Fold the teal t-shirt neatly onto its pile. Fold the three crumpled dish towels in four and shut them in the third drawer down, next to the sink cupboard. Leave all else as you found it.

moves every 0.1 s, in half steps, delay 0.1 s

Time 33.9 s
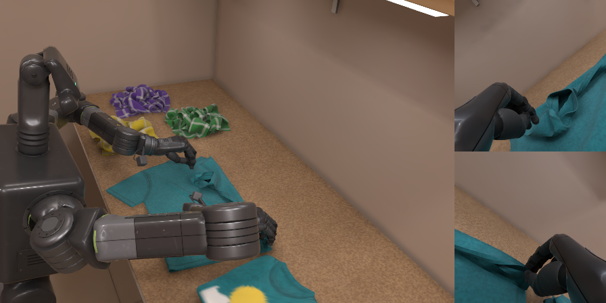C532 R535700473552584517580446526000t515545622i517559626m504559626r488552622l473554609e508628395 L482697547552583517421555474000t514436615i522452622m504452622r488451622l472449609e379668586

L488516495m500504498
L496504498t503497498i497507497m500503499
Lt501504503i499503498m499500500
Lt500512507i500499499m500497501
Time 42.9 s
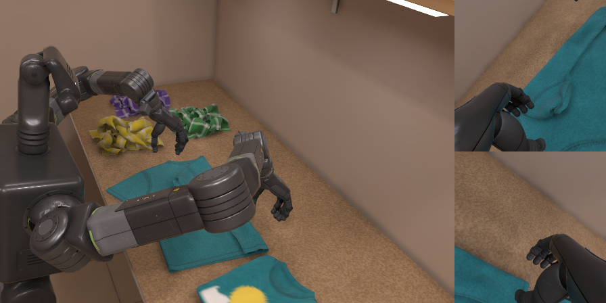C532 R535685480480598494593521530052t515513625i521580625m504581625r487581622l472583609e503614400 L465678541488599498403488481052t515487625i521420626m504419625r488419622l473418610e387649587

L480480539502506496500
L487488523
hold
L500498500
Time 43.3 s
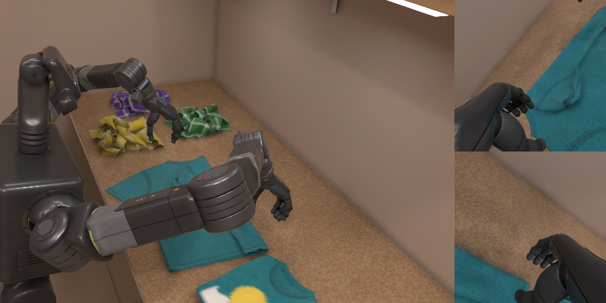C532 R535685480480598494593521530052t515513625i521580625m504581625r487581622l472583609e503614400 L460674551492600499401492486052t515487625i521420626m504419625r488419622l473418610e378649588

hold
L500498496t500498500r500501500l500501500
L507504484500502498500i500502500m500502500
L517510471t500496500i500503500m500503500r500503500
